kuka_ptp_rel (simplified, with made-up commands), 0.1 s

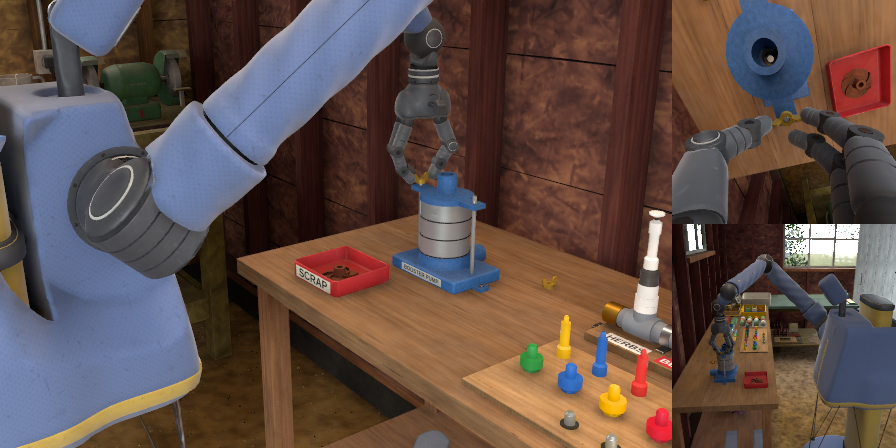R joints 136 20 -121 105 -66 38 10, 714 -47 194, 0 0 -100, -95 32 0, 27, tips 0 -26 176, 15 29 179, -15 16 175. Torso joints 448. Base. Camera -263 -1198 594, 53 79 -32, 83 -56 -2

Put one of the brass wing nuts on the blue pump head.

PTP_REL {A1 0.22, A2 0.53, A3 0.14, A4 0.76, A5 -0.12, A6 -0.11, A7 0.21}
GRIP(33.6)
SET_thumb({thumb_x 0.0, thumb_y -1.7, thumb_z 0.1})
SET_index({index_x 0.0, index_y 1.8, index_z 0.1})
SET_middle({middle_x 0.0, middle_y 1.6, middle_z 0.0})
